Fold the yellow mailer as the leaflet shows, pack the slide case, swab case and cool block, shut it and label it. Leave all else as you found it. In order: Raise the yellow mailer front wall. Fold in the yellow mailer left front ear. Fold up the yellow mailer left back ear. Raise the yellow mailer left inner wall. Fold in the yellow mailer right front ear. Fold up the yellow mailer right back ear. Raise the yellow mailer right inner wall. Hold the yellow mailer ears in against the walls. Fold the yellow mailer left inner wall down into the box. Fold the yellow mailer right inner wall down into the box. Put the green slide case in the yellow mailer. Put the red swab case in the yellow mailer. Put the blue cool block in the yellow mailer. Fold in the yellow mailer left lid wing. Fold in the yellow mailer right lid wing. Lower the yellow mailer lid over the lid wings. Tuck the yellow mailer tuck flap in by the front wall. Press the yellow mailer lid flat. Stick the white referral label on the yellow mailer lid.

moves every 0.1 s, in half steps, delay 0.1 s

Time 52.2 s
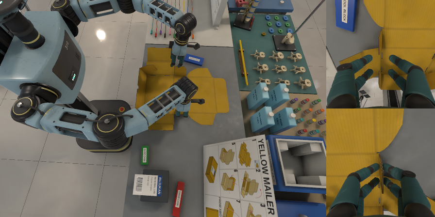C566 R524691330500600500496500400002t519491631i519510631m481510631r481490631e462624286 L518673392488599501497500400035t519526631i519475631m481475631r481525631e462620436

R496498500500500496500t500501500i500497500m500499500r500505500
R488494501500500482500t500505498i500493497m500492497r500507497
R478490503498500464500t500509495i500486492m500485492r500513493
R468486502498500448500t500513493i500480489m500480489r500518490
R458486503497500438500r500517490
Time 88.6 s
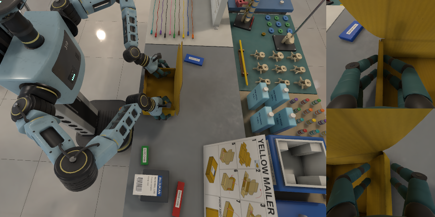C566 R506692332551583521495528404043t519471631i519530631m481530631r481469631e446616257 L507694390577564499499501400004t519510631i519490631m481489630r481509630e453625458

R498516496486500500500t500505500i500493499m500493499r500509499
R498514496486500502500i500495500m500494500r500508500
R498514496488500501500t500505500i500493499m500492499r500510499
R497510494t500506499i500492498m500490498r500511498
R497508494498500500500t500507499i500491498m500489498r500512498
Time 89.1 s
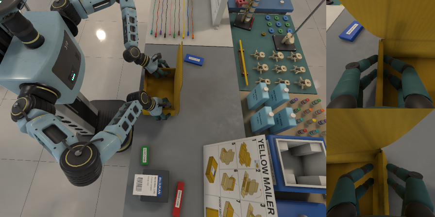C566 R506695331551585513495518402024t519478630i519518629m481521629r481479630e448616261 L507694390577564499498501400004t519510631i519490631m481489630r481510631e453625458

R497506492502500500500t500507498i500491498m500488497r500512497
R497506492506500499500t500507498i500491497m500488497r500513496
R499506492506500499500i500491497m500488496r500515495
R499506492t500508498i500491497m500487496r500517495
R499506492504500500500t500509497i500490496m500486495r500518493
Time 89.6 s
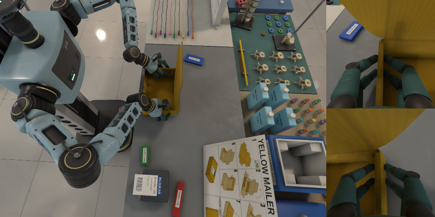C566 R506695330551585515495520402015t519482629i519513628m481517629r481480630e447617259 L507694390577564499498500400004t519510631i519490631m481489630r481510631e453625458

R497504490512500501500i500490496m500486495r500519493
R499502488524500499500t500510496i500489495m500485494r500520492
R498500486534502498500t500511496i500488495m500484494r500521491
R498498486538502498500t500513495i500488495m500483493r500523491
R497498490530502499500
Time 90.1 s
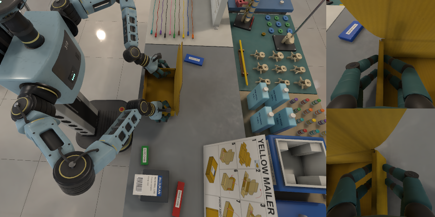C566 R506695329551582526495533406013t519480630i519510627m481516629r481481630e443619255 L507694389577564499498500400004t519510631i519490631m481490630r481510631e453625458

R497498494516502498500t500517493m500481492r500524489
R498498500489504495500t500518493i500490495m500480492r500525488e511496511
R497500506465506490500
R497502508448506486500
R495504511444506482500i500488494m500480492r500520490
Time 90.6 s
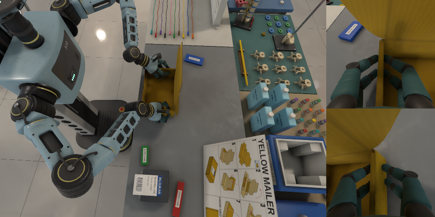C566 R505695329554581523495530405010t519483629i519510628m481515628r481486629e442620253 L507694389577564499498500400004t519511631i519490631m481490630r481510631e453625458

R495506511447506480500i500485492m500480491e559486576
R495508509454504481500t500511495i500482491 Lr500483491
R497506506468502486500t500509496i500480489m500479490
R496506502i500478488
Rt500506497i500476486
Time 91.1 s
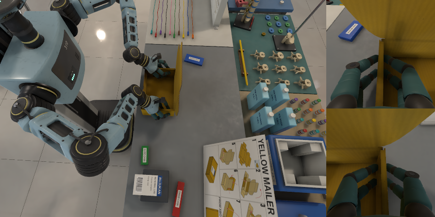C566 R505695330563578496494500400009t519489627i519515630m481515628r481486627e453617267 L507694389576564499498500400004t519510631i519490631m481490630r481510631e453625458

R498506500496498498500
hold
Rr500519493
Rt499506498
Ri500476486
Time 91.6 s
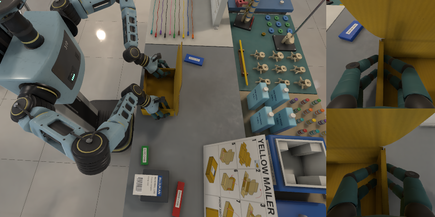C566 R505695330563577494494498400009t519489628i519514630m481514628r481486627e453617268 L507694389577564499498500400004t519510631i519490631m481490630r481510631e453625458

hold
Rt500505498m500480491r500518493
Ri500477487m500481492r500517494
Ri500476486m500480491r500518494
Ri500475485r500518493
R498504500504498498500m500480490
R498502498512498501500
R498502498512498499500
R498502498502498498500m500481491
R498502500493498495500t500507497i500477486
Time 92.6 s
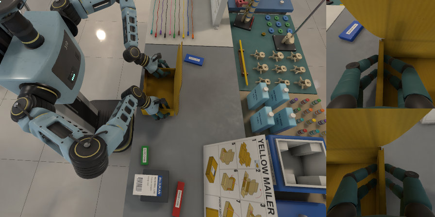C566 R505695330563578499494503400009t519488628i519513629m481513628r481486628e452617265 L507694390577564499498500400004t519510631i519490631m481490630r481510630e453625458

hold
hold
hold
hold
R500502498517498508500r500518494
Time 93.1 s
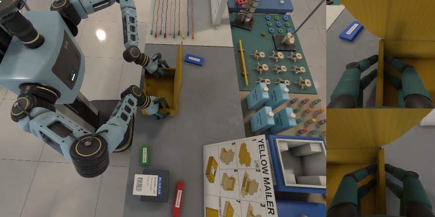C566 R505695330564577497494501400008t519488628i519512629m481512628r481486627e452617266 L507694390577564499498500400004t519510631i519490631m481490630r481510630e453625458

R501502494534496516500
R503502490549494523500
R503500488555494522500i500480487
R503498488560496515500i500482489r500516493e438520433
R501494488561498507500t500510497i500485491m500483492r500515493e439522441
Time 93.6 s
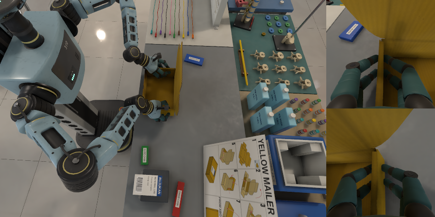C566 R505695329554582520496526404006t519485628i519507626m481512628r481489629e446619257 L507694390577564499498500400004t519510631i519490631m481490630r481510630e453625458

R501492492546500501500t500511496i500488493r500511494e450520453
R500492496524502497500t500516494i500489495m500480491r500518491e473514475
R498498504485504496500e516496512
R497502510453506493500i500493497
R498504514436508487500t501518493r500517490
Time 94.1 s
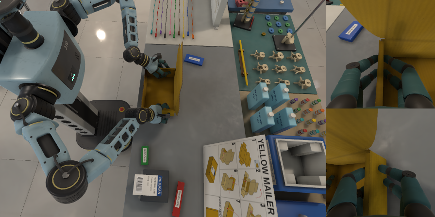C566 R505695328553578533496541409003t518483630i519503624m481512628r481491629e438622250 L507694389576564499498501400004t519510631i519490631m481490630r481510630e453625458

R496502515436508483500i500490495r500518489
R495504513444506482500
R495506511452504483500t500513494i500484492
R495506509468502488500
Rt500510495i500480489
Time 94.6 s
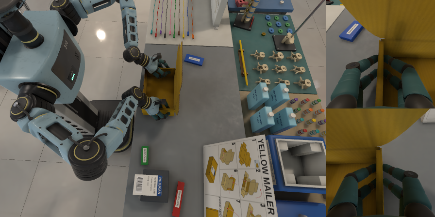C566 R505695330563578497494501400004t519490628i519510628m481511628r481491627e451618264 L507694390577564499498501400004t519510631i519490631m481490630r481510630e453625458

R496504502494498497500t500509496i500478487m500481490
hold
Rt499508496
hold
Rt500505498i500482491m500485493r500514494 L504502498502502498500t500494497i500509496m500510495r500491496
Rt500503499i500485493m500488495r500511496 L514510498508506497500t500499500i500499500m500499500r500499500
R498502502499498492500t500502500i500487494m500490496r500509497 L516520500513508494500t500502500i500498500m500498500r500502500
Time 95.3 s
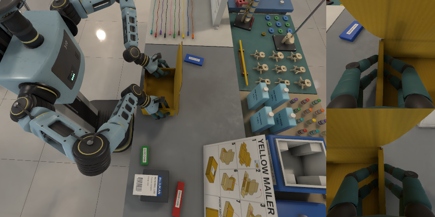C566 R505695330564577494494497400004t519490628i519510628m481511628r481491627e453618267 L507694390577564499498501400004t519510631i519490631m481489630r481510630e453625458

R498500500500498480500t500501500i500488495m500492497r500508497e502504504 L514526502519506494500t500505500i500497500m500496500r500505500
R500498502501498470500i500489495m500493497r500507497 L511528505517502494500t500512500i500490499m500490500r500511500
R504498502500498466500t500501499i500489494m500494498 L511528505t500511500i500488499m500489500r500514500
R506502501499498472500m500495498 Lm500492500r500509500
R506508501t500501499i500490495r500507497 Li500496500
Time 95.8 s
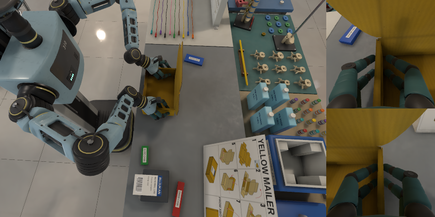C566 R505695330574567495494499400006t519488629i519511629m481511628r481489628e454620268 L508695390576565502494511401023t519520631i519481631m481481631r481519631e454624455

R506514501i500491495 L511520507503498488500
R506518501m500496499 L511510507
Rr500506498 L511506505
Ri500495498m500495498r500505498
R504516500495500489500i500497499m500497499r500502499
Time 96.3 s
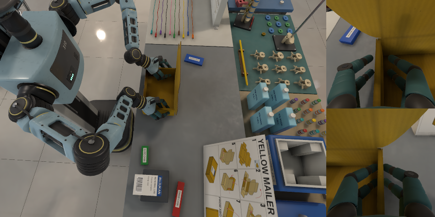C566 R505694330576565495494499400006t519488629i519511628m481511629r481490628e454620268 L508695390576565503494512401030t519523631i519476631m481477631r481523631e455624455

R504518498493500489500t500499500i500499500m500499500r500500499
R504520496487500489500t500497500i500502500m500502500r500498500 L508510503
R504522496481500490500t500495500i500504500m500504500r500496500
R503524494481500490500t500493501i500507501m500508501r500493501
R503526494t500493502i500509502m500509502r500490503
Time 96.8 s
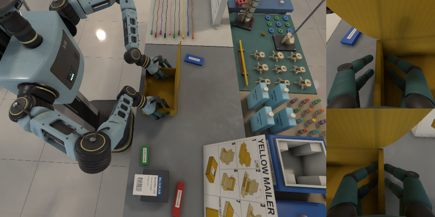C566 R505695330576565492495494400011t519486629i519513629m481513629r481487628e455620269 L508694390577564503494512401030t519523631i519476631m481477631r481523631e455624455

Rt500494502
Rm500505501r500495502
Rt500497501i500503501m500503501
R505524495494502487500r500499500
hold
hold
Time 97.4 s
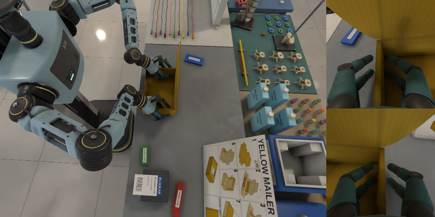C566 R505695330574566490496489401029t519477631i519522631m481522631r481478631e455620271 L508694390577563503494512401030t519523631i519476631m481477631r481523631e455624455

hold
R504504498511502489500t500501500i500499500m500499500r500501500 L506500499488500497500t500498500i500503500m500503500r500497500
R504480500521504493500 L506484497476498505500t500495499i500508498m500508498r500492498
R502452500521504504500 L504458498478498515500t500499500i500502500m500502500r500498500
R496424500512502517500e472448469 L496428498487498526500i500499501m500499501r500501501
R492400499505500530500 L492402499496500533500i500497501
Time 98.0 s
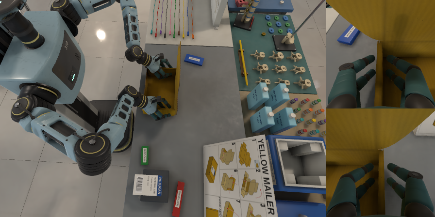C566 R506693330573568495495498400028t519478631i519522631m481522631r481478631e453619267 L510693390574567498495503400023t519520630i519481630m481481630r481519630e452623458

R494394501504500534500 L496394498500500536500
R500420502503500526500 L500422498501500526500
L502456498
L500484500501500506500
hold
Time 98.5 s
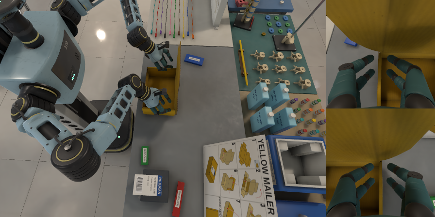C566 R505676330560580496494500400028t519478631i519522631m481522631r481478631e448608263 L509677389560580497495500400027t519521631i519478631m481479631r481521631e449613460

hold
hold
hold
R455500479509524509500t500494500i500506500m500506500r500494500 L485488540504506516500
R416500455518548518500t500488500i500512500m500512500r500488500 L471474580505514530500t500506500i500494500m500494500r500506500e448486556
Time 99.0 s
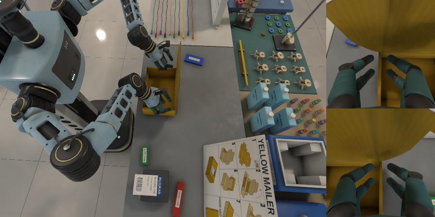C566 R505676330559581496494500400028t519478631i519522631m481522631r481478631e448608263 L509675390558581497495500400027t519522631i519478631m481479631r481522631e449612460

R392498434525570525500 L468464610509520543500t500518500i500482500m500482500r500518500
R394500418528582529500 L478464621510522549500t500522500i500478500m500478500r500522500
R417504405530588531500e439516439 L504470624510524553500
R441506392530592533500 L530476623511524557500
R462508384530594535500 L548480621511524557500
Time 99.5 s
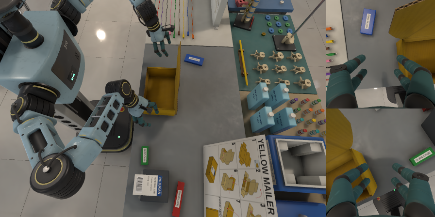C566 R487676316542590488450512414050t519466631i519533631m481533631r481467631e439610253 L504670410534594497482503402066t519542631i519460631m481460632r481540632e438611472

R474510380532594535500 L554484615510524555500
R480512378532594535500 L537488580507518540500
R482520379530590533500
R484548397525576527500
R487572421519558522500 L498498504
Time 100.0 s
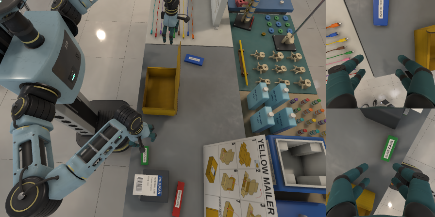C566 R481679290508599495404507473051t519466631i519533631m481533631r481467631e422618240 L512667431500600499467499406072t519544631i519456631m481456631r481544631e444611467

R492564453510536513500 L498500502502500500500
hold
hold
R498502500500502500500
R496500500
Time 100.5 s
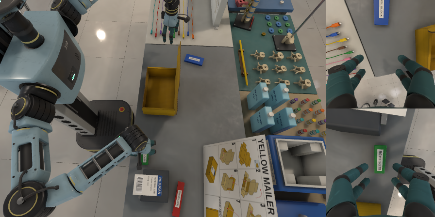C566 R480688282500600500400500493051t519466631i519533631m481533631r481467631e418622238 L512667431500600500467500406072t519544631i519456631m481456631r481544631e444611466

R498500500
R500512500500502500500t500503500i500496500m500496500r500503500
R502532500500508500500t500506499i500491499m500491499r500509499
R502546500500512500500t500502500i500497500m500497500r500503500
R502548500i500501500m500501500r500499500e513500505
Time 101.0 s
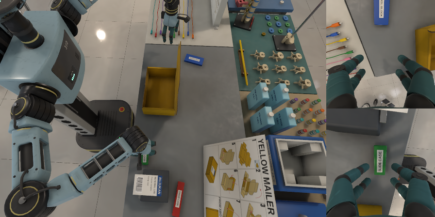C566 R480691282500600500400500496043t519470631i519529631m481529631r481471630e418623238 L512667431500600500467500406072t519544631i519456631m481456631r481544631e444611466

R500544500500506498500r500496501
R500540500m500503500
R498532500t500499500
hold
hold
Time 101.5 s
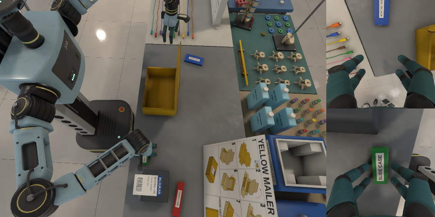C566 R480700282500600500400500500047t519468631i519531631m481532631r481468631e420623239 L512667431500600500467500406072t519544631i519456631m481456631r481544631e444611466

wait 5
R498498502
hold
hold
hold
Rt500505500i500495500m500495500r500505500
hold
Rt500505500r500505500
